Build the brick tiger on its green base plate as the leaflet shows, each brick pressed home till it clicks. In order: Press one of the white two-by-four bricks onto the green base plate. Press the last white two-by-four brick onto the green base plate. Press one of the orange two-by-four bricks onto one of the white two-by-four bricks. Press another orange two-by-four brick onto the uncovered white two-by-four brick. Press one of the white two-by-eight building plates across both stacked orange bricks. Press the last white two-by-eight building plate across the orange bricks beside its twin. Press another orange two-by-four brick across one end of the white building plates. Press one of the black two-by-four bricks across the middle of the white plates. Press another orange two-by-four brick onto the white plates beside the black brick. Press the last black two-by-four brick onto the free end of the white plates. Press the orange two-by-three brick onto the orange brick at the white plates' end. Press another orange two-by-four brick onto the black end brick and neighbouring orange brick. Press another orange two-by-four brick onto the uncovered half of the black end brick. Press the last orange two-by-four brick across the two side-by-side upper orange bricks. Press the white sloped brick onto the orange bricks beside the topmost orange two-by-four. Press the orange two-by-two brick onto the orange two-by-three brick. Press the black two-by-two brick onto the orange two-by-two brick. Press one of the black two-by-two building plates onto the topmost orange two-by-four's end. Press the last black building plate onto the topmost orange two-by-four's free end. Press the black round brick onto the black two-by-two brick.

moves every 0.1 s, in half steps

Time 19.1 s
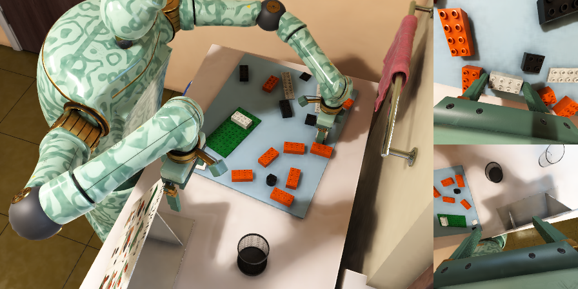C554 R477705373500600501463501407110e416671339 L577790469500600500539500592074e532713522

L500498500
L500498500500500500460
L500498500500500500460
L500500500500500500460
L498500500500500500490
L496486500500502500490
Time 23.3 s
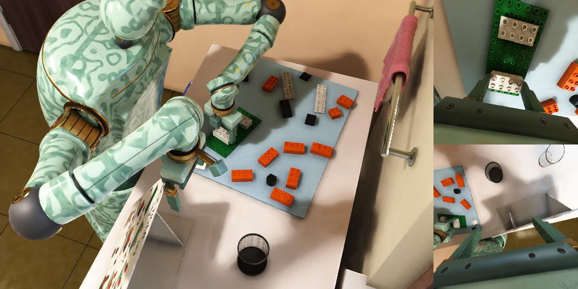C554 R477705373500600501463501407110e416671339 L497785463501600500577499436062e532714524

L496516498
L500510500
hold
L498500500
L498500500
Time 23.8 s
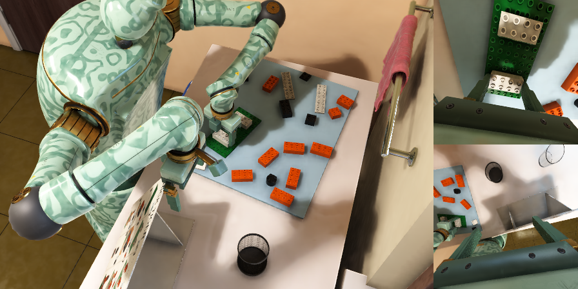C554 R477705373500600501463501407110e416671339 L496787463501600500577499436062e532715523

L500500500
L502500502
L500500502
L498500502
hold
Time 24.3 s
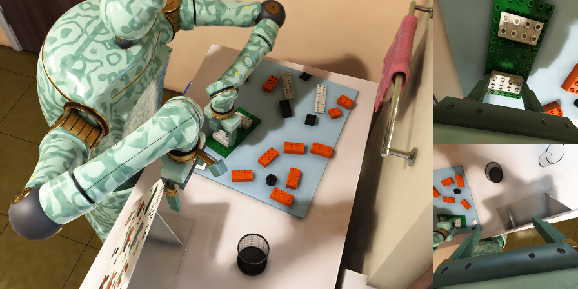C554 R477705373500600501463501407110e416671339 L497788463501600500577499436062e532715523

L498504500
L498508500
L498514500
L498520500500498500500
L498526500
